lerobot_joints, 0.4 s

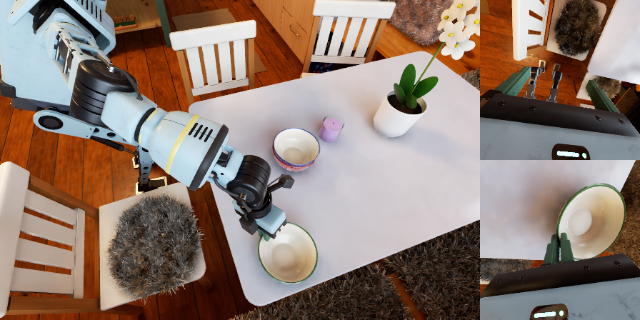R joints -30 106 25 46 117 -54 -66, 419 -825 795, 14 -24 -96, 48 -83 28, 5. L joints 149 1 -86 84 -64 97 -95, 426 -71 1056, 0 0 -100, 0 -100 0, 110. Torso joints 332. Camera 304 -981 1391, 18 53 -83, 95 -32 0
{"right_j1.pos": -30.1, "right_j2.pos": 105.7, "right_j3.pos": 24.6, "right_j4.pos": 45.6, "right_j5.pos": 117.0, "right_j6.pos": -54.3, "right_j7.pos": -65.9, "right_grip.pos": 5, "left_j1.pos": 148.6, "left_j2.pos": 1.2, "left_j3.pos": -86.1, "left_j4.pos": 83.9, "left_j5.pos": -64.0, "left_j6.pos": 96.7, "left_j7.pos": -94.7, "left_grip.pos": 100, "t1.pos": 331.9}

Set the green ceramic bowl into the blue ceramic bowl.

{"right_j1.pos": -17.9, "right_j2.pos": 104.3, "right_j3.pos": 21.8, "right_j4.pos": 49.4, "right_j5.pos": 109.2, "right_j6.pos": -60.5, "right_j7.pos": -62.7, "right_grip.pos": 0, "left_j1.pos": 148.6, "left_j2.pos": 1.3, "left_j3.pos": -86.0, "left_j4.pos": 84.0, "left_j5.pos": -64.0, "left_j6.pos": 96.7, "left_j7.pos": -94.7, "left_grip.pos": 100, "t1.pos": 331.9}
